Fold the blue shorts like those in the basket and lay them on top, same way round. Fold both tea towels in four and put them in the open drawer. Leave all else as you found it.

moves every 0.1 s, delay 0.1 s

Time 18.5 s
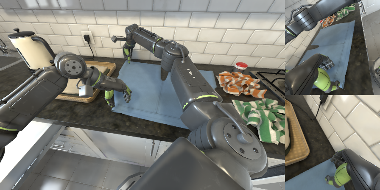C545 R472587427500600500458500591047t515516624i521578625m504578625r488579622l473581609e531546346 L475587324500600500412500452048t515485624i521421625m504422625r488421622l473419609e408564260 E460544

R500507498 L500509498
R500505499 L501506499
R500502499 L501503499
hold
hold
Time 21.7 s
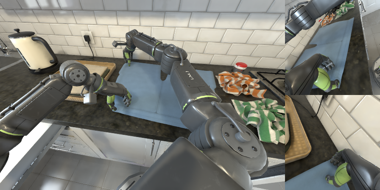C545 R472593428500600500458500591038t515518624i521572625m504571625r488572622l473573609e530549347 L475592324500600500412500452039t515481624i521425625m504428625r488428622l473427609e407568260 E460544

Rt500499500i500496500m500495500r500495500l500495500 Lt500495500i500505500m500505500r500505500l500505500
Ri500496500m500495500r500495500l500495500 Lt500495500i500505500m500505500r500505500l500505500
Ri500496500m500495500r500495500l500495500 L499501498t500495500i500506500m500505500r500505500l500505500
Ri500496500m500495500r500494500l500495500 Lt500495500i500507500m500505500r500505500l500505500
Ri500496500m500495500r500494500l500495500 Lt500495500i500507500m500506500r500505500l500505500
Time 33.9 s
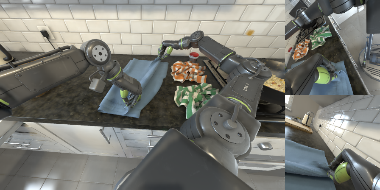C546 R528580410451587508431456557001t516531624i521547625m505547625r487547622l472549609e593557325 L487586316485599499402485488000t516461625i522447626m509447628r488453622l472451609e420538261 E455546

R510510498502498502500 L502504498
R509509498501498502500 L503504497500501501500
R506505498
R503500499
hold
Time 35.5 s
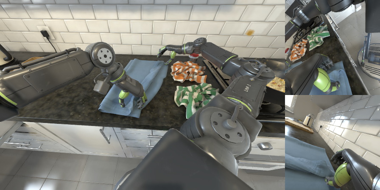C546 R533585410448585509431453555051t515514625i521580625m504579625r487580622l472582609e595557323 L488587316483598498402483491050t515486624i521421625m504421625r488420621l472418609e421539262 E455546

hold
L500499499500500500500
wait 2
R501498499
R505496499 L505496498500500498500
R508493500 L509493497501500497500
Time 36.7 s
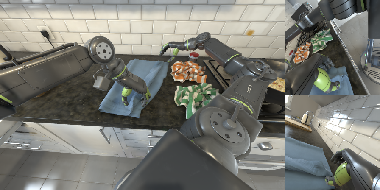C546 R537580410453588508432457559051t515514625i521580625m504579625r487580622l472582609e596557322 L492582315489599499401489489050t515486624i521421625m504421625r488420622l472418609e421537262 E455546

R502483497497505494500 L502487498500498497500e501492498
R501482496496505494500 L501487498500498497500e502489498
R501481496496506494500 L501487498501498497500e501489497
R501481495497506494500 L501487498501498497500e501492498
R501482494498505494500 L501488498500499497500e501496499
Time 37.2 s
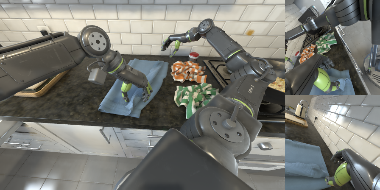C546 R538571409464593507434470569051t515514625i521580625m504579625r487580622l472582609e595556323 L494575315495600500401495485050t515486624i521421625m504421625r488420622l472418609e420532260 E455546

R500483494497504495500 L500488498500499497500e501495499
R499484494497504496500 L500489499500498498500e501493498
R499484494498504496500 L500491499501498498500e501492498
R499486494498503496500 L500492498501499498500e501492497
R499491495 L499495498
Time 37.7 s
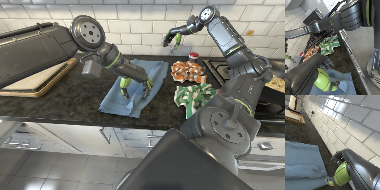C546 R539563407473596505438479575051t515514625i521580625m504579625r487580622l472582609e593555325 L494570315499600500402499483050t515486624i521421625m504421625r488420622l472418609e420529258 E455546

hold
hold
L500499499
hold
hold
hold
R499499499
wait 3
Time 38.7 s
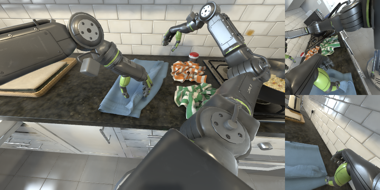C546 R539562406474597504438480576050t515514625i521580625m504579625r487580622l472582609e593555326 L494569315500600500402500482050t515486624i521421625m504421625r488420622l472418609e419528257 E455546

R499498498
R498498498 L499499499 B500500499
R496498499 L498499499500499500500 B500500497
R494499500500499500500 L497499498 B500500496
R493499500 L497499498500499500500 B500501495
R492499500500499500500 L496499498 B501501493
R491498500500498500500 L495499498500498500500 B501500492
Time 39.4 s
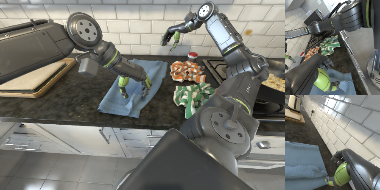C546 R536562406474597504437480575050t515514625i521580625m504579625r487580622l472582609e592554327 L493569315500600500402500481050t515486624i521421625m504421625r488420622l472418609e419528257 E455546

R489498501500498500500 L495499498 B501500491
R488499502500498500500 L495499498500498500500 B501501490
R487499502501498500500 L494499498500497500500 B501501488
R484498501501497500500 L493499497500497500500 B500501487
R483498501500497500500 L493499497500498500500 B501501486
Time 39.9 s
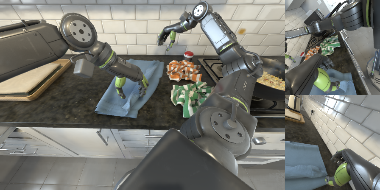C546 R530562408474597503434480572050t515514625i521580625m504579625r487580622l472582609e588554330 L490569314500600500403500477050t515486624i521421625m504421625r488420622l472418609e416527255 E455546

R483498501500497500500 L493499497500497500500 B501501486
R481498501500497500500 L491499497500497500500 B501501485
R480499501500497500500 L491499497500497500500 B501501483
R479499501500497500500 L491499497500496500500 B501502482
R478498500500496500500 L491499496501496500500 B501502481
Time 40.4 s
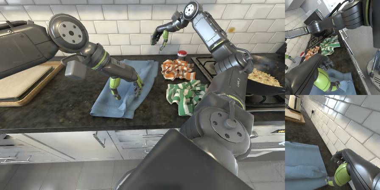C546 R521562409474597501430480569050t515514625i521580625m504579625r487580622l472582609e583553334 L486569313500600500404500472050t515486624i521421625m504421625r488420622l472418609e413527253 E455546

R477498500501496500500 L490499495501496500500e494495493 B502501481
R476498500501496500500 L489499496500496500500e495495493 B502501480
R475499500500496500500e486495508 L489499496500496500500 B502502479
R475499499500496500500 L489499495500496500500 B501502478
R473497498501495500500 L489499494500495500500 B501502477
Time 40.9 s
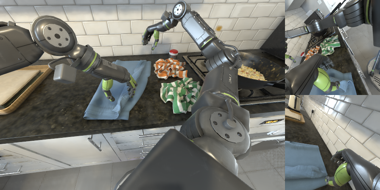C546 R506562410474597499425481563050t515514625i521580625m504579625r487580622l472582609e575551339 L480569312500600500407500464050t515486624i521421625m504421625r488420622l472418609e408525247 E455546

R473498498500495500500 L489499494500495500500 B501502477
R473498498500496500500 L489499494500496500500 B502501477
R471499498500495500500 L489499495500496500500 B502501477
R471499498500495500500 L489499495500495500500 B502502476
R471498496500495500500 L488499493500495500500 B502502475
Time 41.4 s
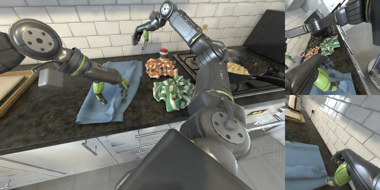C546 R493562410475597497420481556050t515514625i521580625m504579625r487580622l472582609e566550344 L474569310500600500410500457050t515486624i521421625m504421625r488420622l472418609e404524243 E455546

R472497494501495501500 L488499492500495500500 B502502476
R472498495501495501500 L489499493500495500500 B502502476
R472499495500496500500 L489499493500495500500e495494489 B502502476
R471499494500496500500 L489499493500495500500 B501502476
R472499494500495500500 L489499493500495500500 B501502476
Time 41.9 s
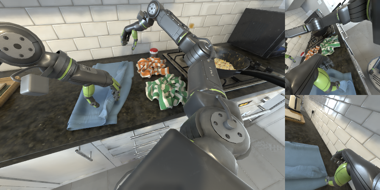C546 R477562408475597495415480548050t515514625i521580625m504579625r487580622l472582609e555549348 L468569307500600500415500448050t515486624i521421625m504421625r488420622l472418609e400523236 E455546

R473498493500495500500 L489499492500495500500 B502502476
R472498493501495500500 L490498492500496500500 B502501476
R472499493501495500500 L490499492500496500500 B502501476
R474499492500496500500e481494501 L490499492500495501500 B502502477
R475498491500496500500 L490499492500495501500 B502502477
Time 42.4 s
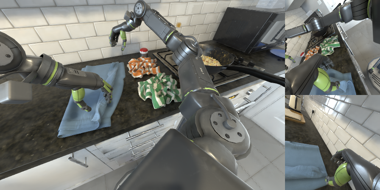C546 R461562405475597493410480540050t515514625i521580625m504579625r487580622l472582609e543547350 L462569303500600500420500440050t515486624i521421625m504421625r488420622l472418609e397521230 E455546

R475497490500496500500 L490499492501496500500 B501502478
R476499491500496500500 L492499492500496500500 B501502479
R477499491500496500500 L492499492500496500500 B501501479
R478499491500496500500 L492499492500496500500 B502501480
R479499491500496500500 L492499493500496500500e497496489 B502501481
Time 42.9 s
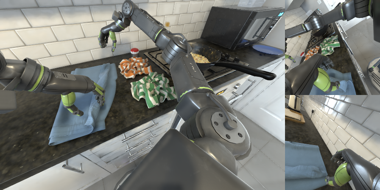C546 R447562400476597490407481532050t515514625i521580625m504579625r487580622l472582609e531545350 L457569299500600500426500433050t515486624i521421625m504421625r488420622l472418609e393520223 E455546

R480499491501496500500 L493499493500496500500 B501502482
R480498490501496500500 L493499492500496500500 B501502482
R483498490500497500500 L494499492500497500500 B501501483
R483498491500497501500 L494499493500497500500 B501501484
R485499493500497501500 L495499494500497500500 B501501486
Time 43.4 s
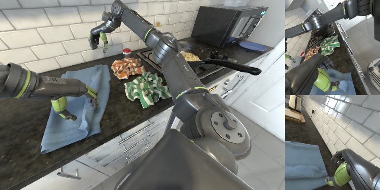C546 R437562397477597489405481526050t515514625i521580625m504579625r487580622l472582609e522544349 L453569296500600500430500429050t515486624i521421625m504421625r488420622l472418609e393519218 E455546

R486499492500498500500 L495499494500498500500 B501501487
R487498492500498500500 L495499494500498500500 B501501488
R488498493501498500500 L496499495500498500500 B501501489
R489498493501498500500 L497499495501498500500 B501501490
R491498494500498500500 L497499495500498500500 B501500491
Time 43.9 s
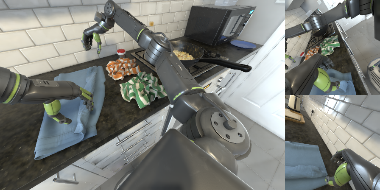C546 R429562393477597488404480521050t515514625i521580625m504579625r487580622l472582609e515544347 L451569294500600500433500425050t515486624i521421625m504421625r488420622l472418609e391518214 E455546

R493499494 L497499496500498500500 B500500492
R494499495500499500500 L498499497 B500501494
R496499496 L499499497 B500501495
R496498496 L499499497500499500500 B500500497
R498499497 L499499497 B500500498
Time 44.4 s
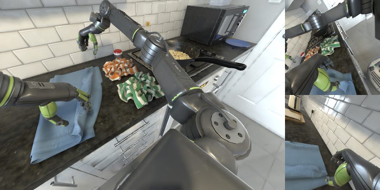C546 R425562391478597487404480519050t515514625i521580625m504579625r487580622l472582609e511543346 L449569292500600500435500424050t515486624i521421625m504421625r488420622l472418609e391518212 E455546

R500499498500499500500 L500499498
hold
hold
hold
E506501
E528503
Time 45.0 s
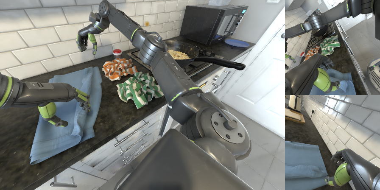C546 R425562391478597487404480518050t515514625i521580625m504579625r487580622l472582609e510543346 L449569292500600500436500423050t515486624i521421625m504421625r488420622l472418609e391518211 E455546

E561506
E592509
E612511
E613512
E597510
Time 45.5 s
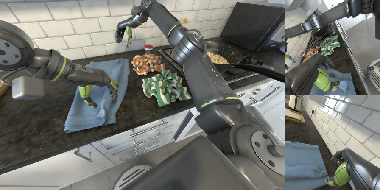C548 R483561407475597495415480549050t515514625i521580625m504579625r487580622l472582609e548542336 L473569306500600500414500449050t515486624i521421625m504421625r488420622l472418609e391518249 E475548

E565507
hold
hold
hold
hold
